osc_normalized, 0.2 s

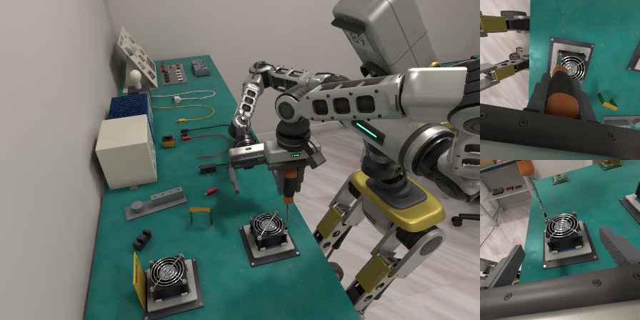R 382 -81 126, 11 92 -38, 99 -12 0, 110. L 364 57 222, 0 0 -100, 98 -20 0, 29. Base. Camera 649 517 694, -28 -76 -59, -93 37 -3

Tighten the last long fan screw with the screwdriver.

[0.000, 0.000, 0.000, 0.000, 0.000, 0.000, -1.00, -0.003, -0.004, -0.004, 0.004, -0.001, -0.623, 0.99, 0.000, 0.000, 0.000]
